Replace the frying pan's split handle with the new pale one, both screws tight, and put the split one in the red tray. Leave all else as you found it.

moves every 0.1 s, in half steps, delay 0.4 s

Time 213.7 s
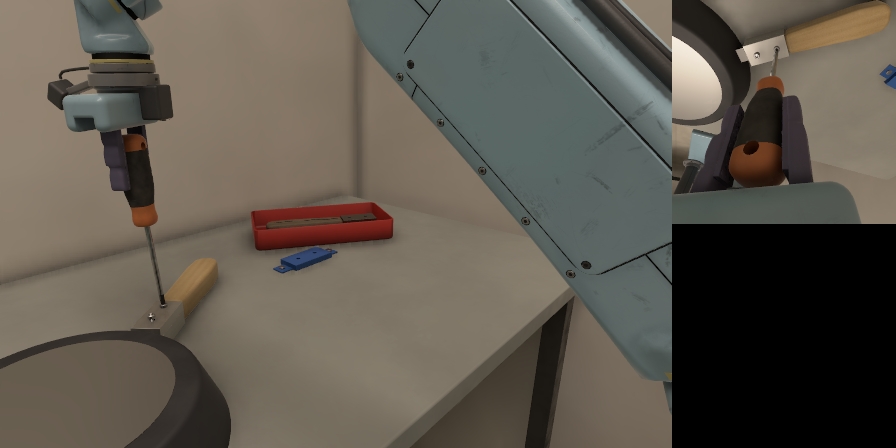C518 R439531377500600500521501598031e499479320

hold
hold
R500504500
R497496500499498499500
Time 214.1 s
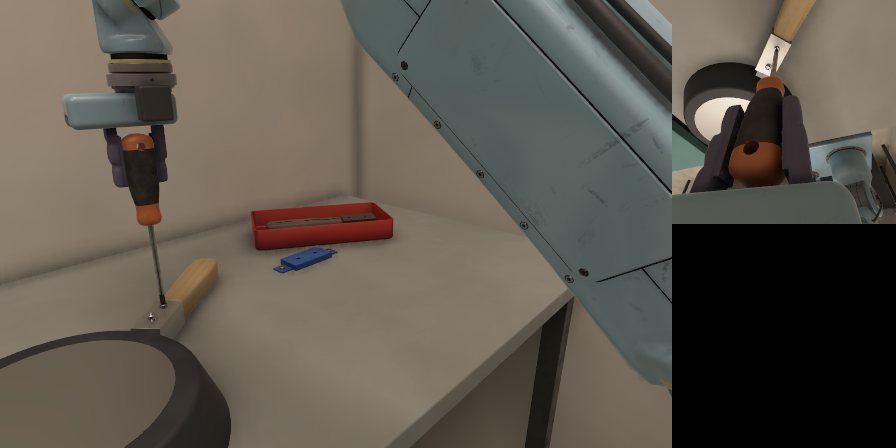C518 R443531378499600500582500557031e497478316

R496490499500486500500
R490490499501448499500
R484494499501412499500
R479500496499396499500
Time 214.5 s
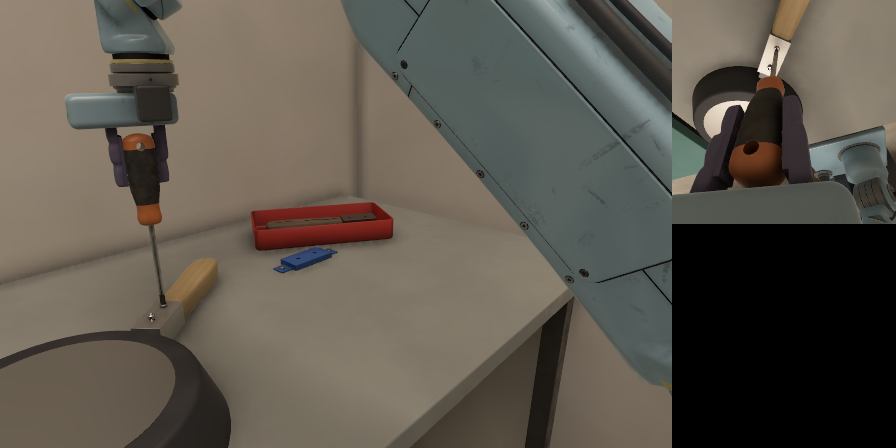C518 R444531378500600500585500553031e497478315

R480498492499390499500
R481498488500386500500
R485500483500388500500
R489500479499386499500e517492514
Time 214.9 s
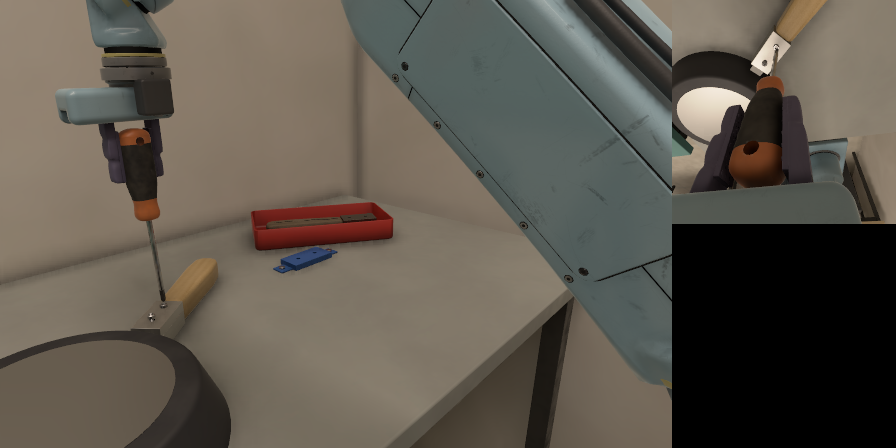C518 R442530378500600501560499580031e498479318

R495500479499384499500e519490512
R499500480499384499500
R502500477500386500500
R506500479500388500500
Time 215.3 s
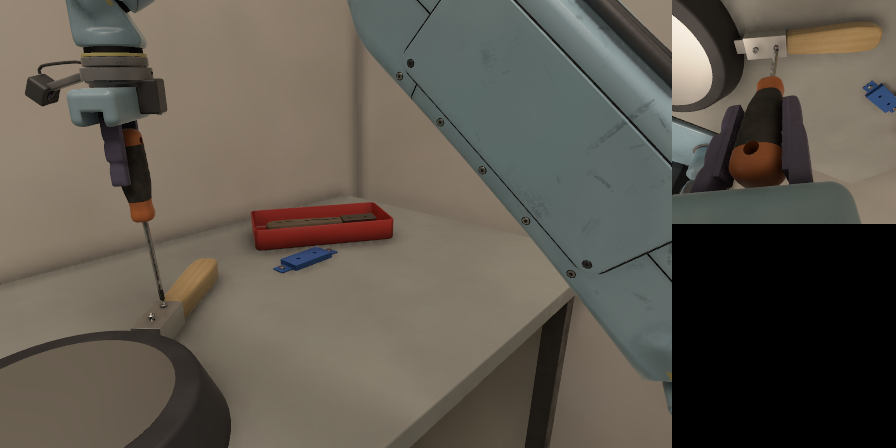C518 R438529375500600501481499598031e499479321

R512498481500388500500
R515500484499390499500
R518500490500390497500
R521500492501390499500
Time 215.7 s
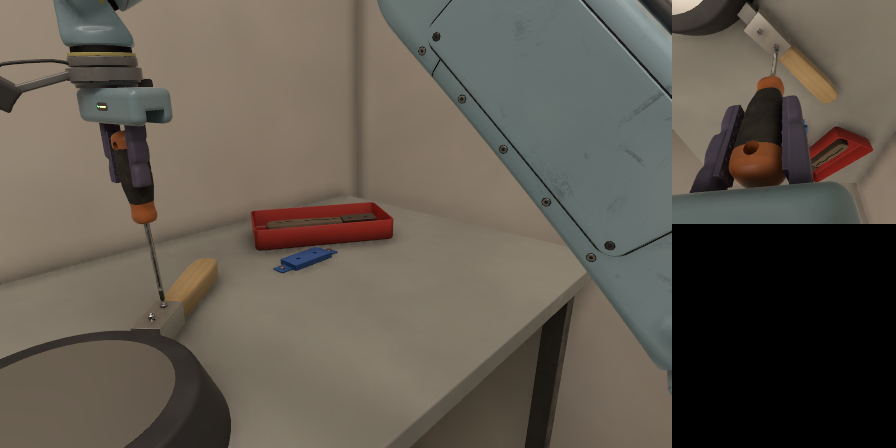C518 R437530371500600500413500549031e503476322

R521500495500392500500
R520498499500394500500
R519500504500396500500
R517500508500396500500
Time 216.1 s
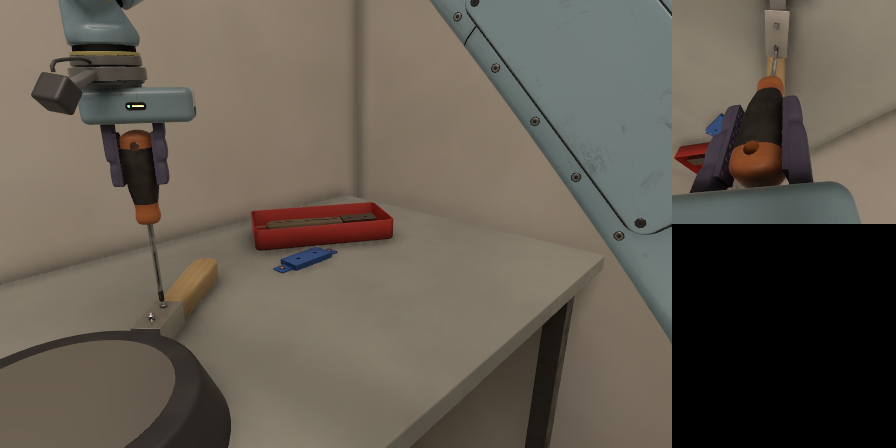C518 R440529368501600500405500468031e509473323

R517498511500398500500
R515498514501400499500
R512500517501400499500e516506526
R508500518500400500500
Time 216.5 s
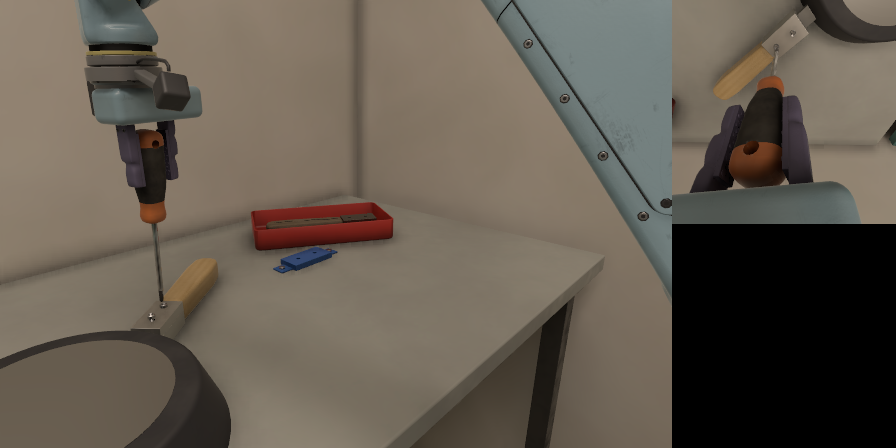C518 R445530367500600500457500410031e515470325

R505500515500424500500
R500502508500456500500
R500508503500482500500
R501514501
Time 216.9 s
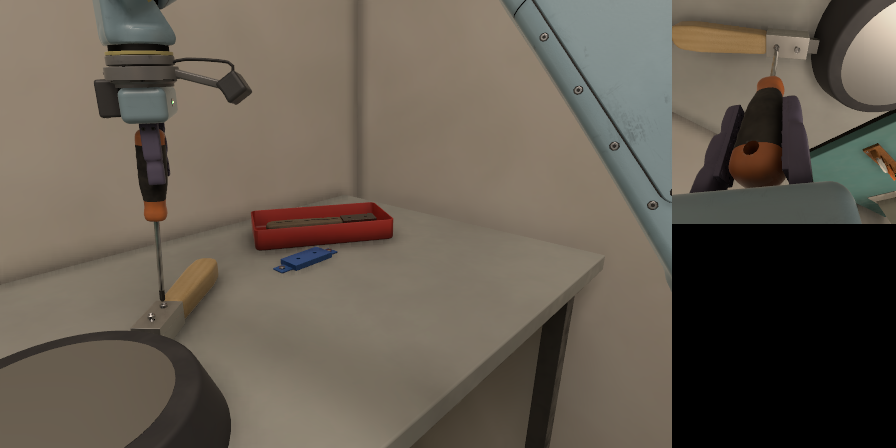C518 R448529370500600500532500405031e519471330

R500512494500526500500
R497508486500566500500
R492508482499592499500
R488508483499600499500
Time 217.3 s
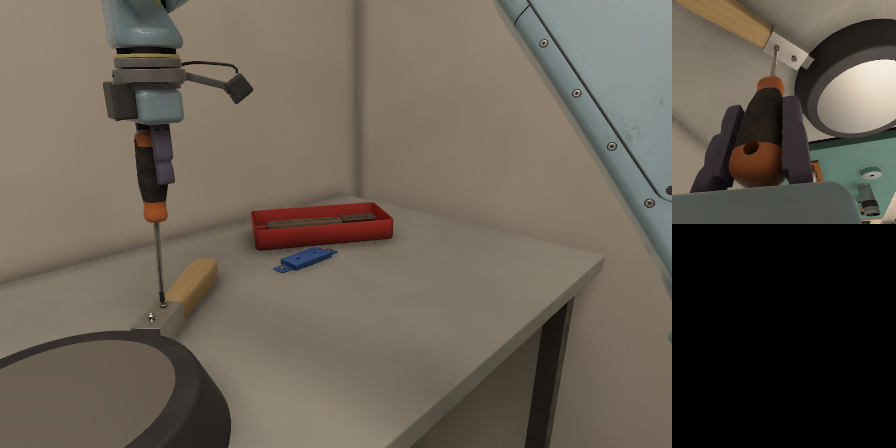C518 R448530372500600500565500424031e520472333

R487508485499602501500
R484508488499602501500
R481508491499604501500
R479508494499606501500
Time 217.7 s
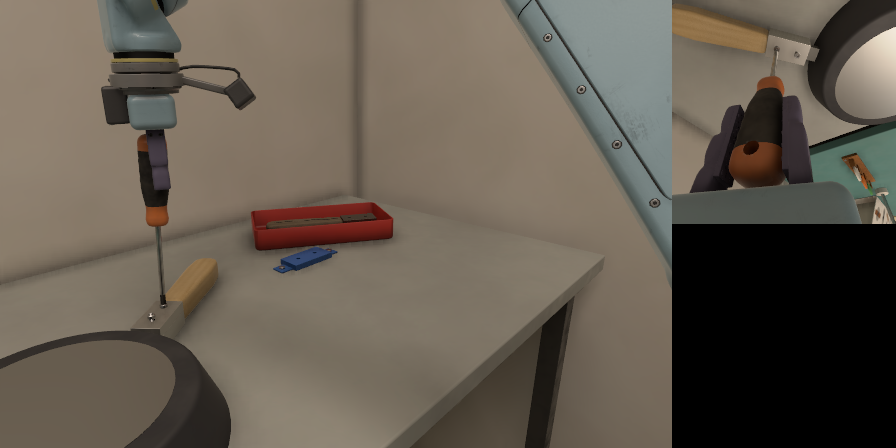C518 R448531370500600501530501405031e519471330

R477508498499608501500
R477508504499610501500
R478508506499610501500
R479508511499610501500
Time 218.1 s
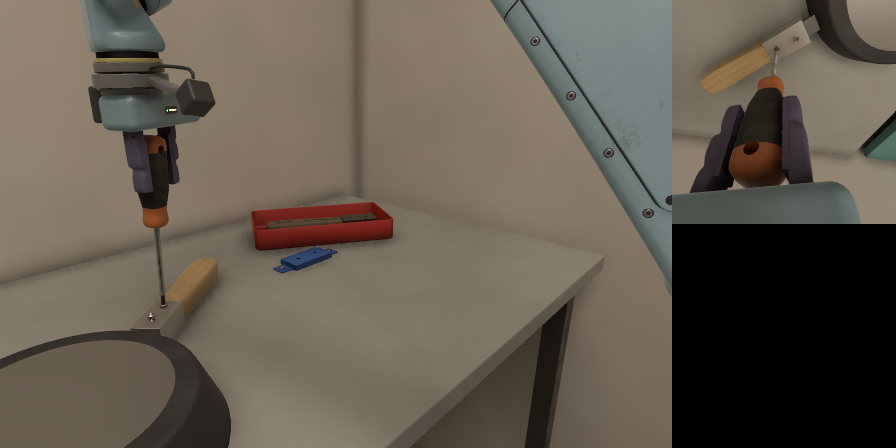C518 R445531367500600500457500410031e515470325

R481508515500616500500
R485508519501616501500
R491508522500616503500
R495508523500616503500e482514502
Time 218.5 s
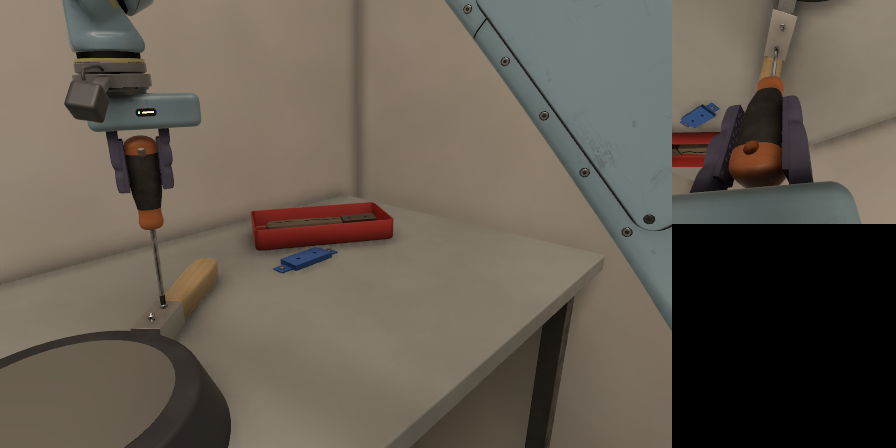C518 R440531367500600500405500468031e509473323

R498508523500618500500e482514502
R499508518500594500500
R500508508500548500500
R500508503
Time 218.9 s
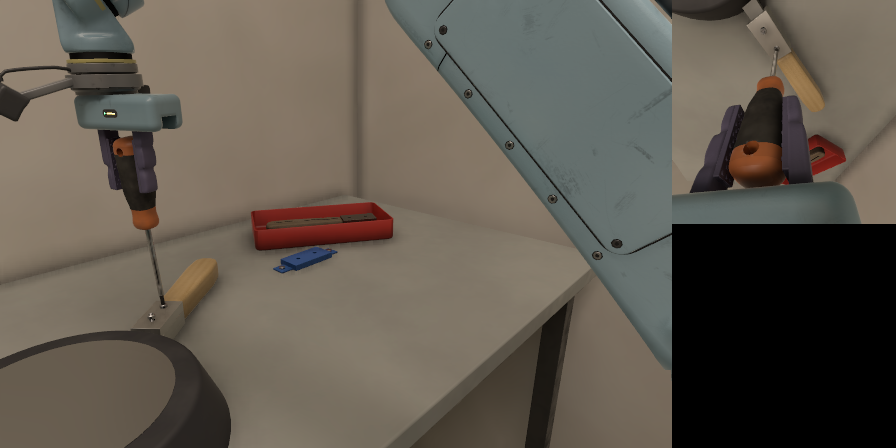C518 R437531371500600500413500549031e503476322

hold
hold
R503508508500548500500
R508508515500592500500
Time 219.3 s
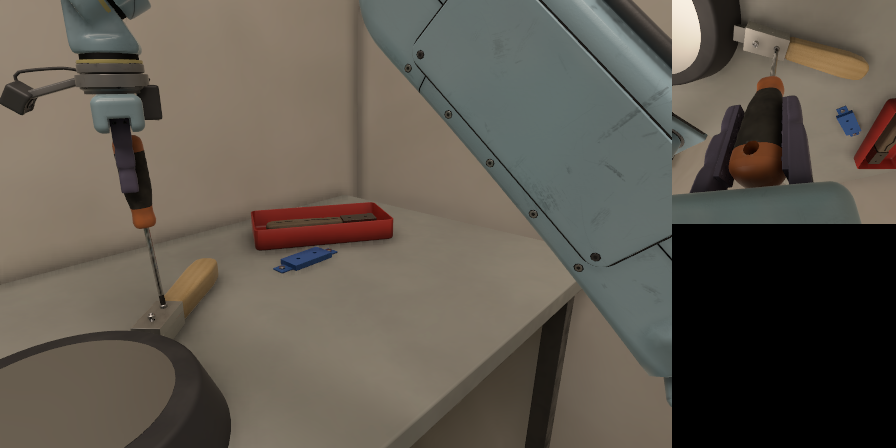C518 R437531374500600500458500591031e500478322

R512508517500610500500
R515508514500606500500
R510508507501568499500
R503508503501530499500
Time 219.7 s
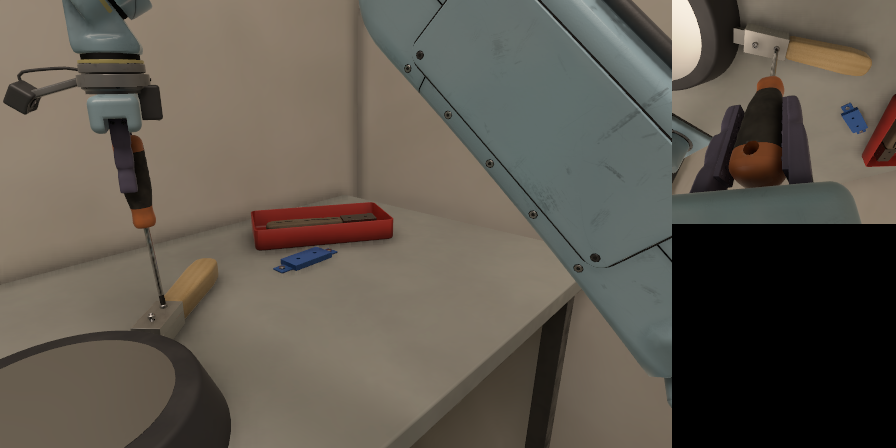C518 R438531375500600500470500595031e500478322

hold
R500508500
R500508500501510499500
R504508501501530499500
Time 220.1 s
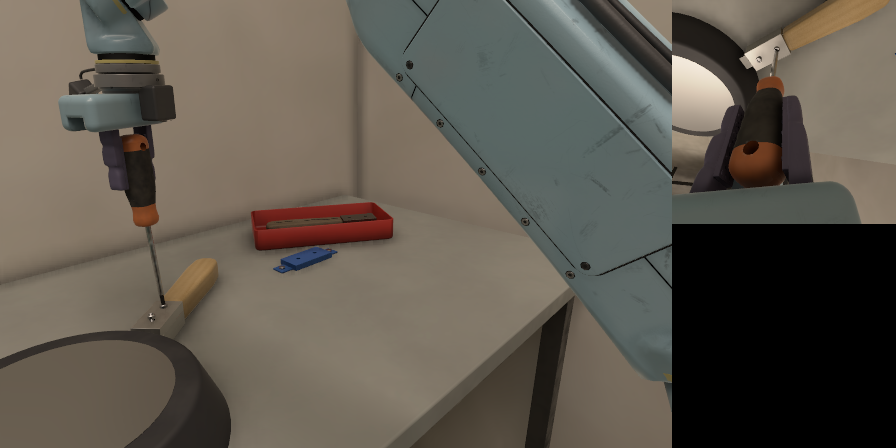C518 R440531378499600500533500594031e498479320

R507508504499548499500
R506508503499538499500
R503508500
R501508499501510499500
